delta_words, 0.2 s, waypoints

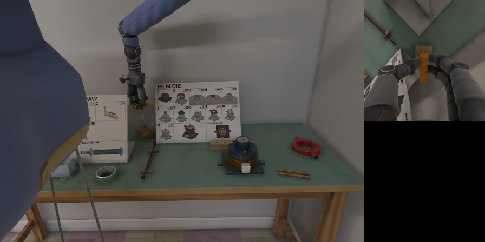R -231 414 1150, 0 100 0, -66 0 76, 14, tips 0 -20 176, 15 16 178, -15 17 178. Base. Camera 1410, -2 41 91, 100 4 0

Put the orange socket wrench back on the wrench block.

R down 10 tipaway 0 close 14t500524489i500482493m500481493 B500500500
